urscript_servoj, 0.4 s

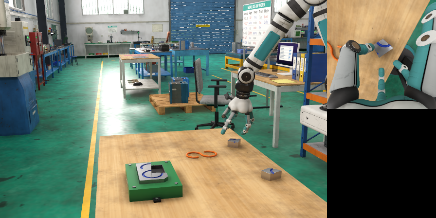R joints 34 12 135 -15 24 -168, 383 -249 89, 8 -18 -98, -83 53 -16, 65, tips 0 -41 147, 112 -37 129, 24 33 146, -24 33 147, -112 -36 129. Torso joints 669. Base. Camera 933 1227 520, -14 -97 -21, -99 15 -2
servoj([0.5912, 0.2097, 2.3544, -0.2641, 0.4231, -2.9286])
rq_move(149)
set_thumb([0.000, -0.041, 0.147])
set_index([0.112, -0.037, 0.129])
set_middle([0.024, 0.033, 0.146])
set_ring([-0.024, 0.033, 0.147])
set_little([-0.112, -0.036, 0.129])
set_torso([0.669])
set_base([0.000, 0.000, 0.0000])

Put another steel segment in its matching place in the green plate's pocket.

servoj([0.5967, 0.2283, 2.3500, -0.2928, 0.4208, -2.9230])
set_index([0.112, -0.036, 0.130])
set_middle([0.025, 0.033, 0.146])
set_little([-0.112, -0.037, 0.129])
set_base([0.000, 0.000, -0.0003])
